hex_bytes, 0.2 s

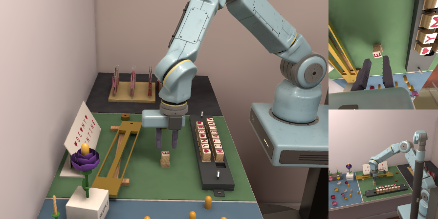R 39 475 844, 0 100 0, 100 0 9, 28. Camera 540, 2 41 91, 100 -4 0

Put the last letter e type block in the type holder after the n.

8047E98378007FF7C49C0
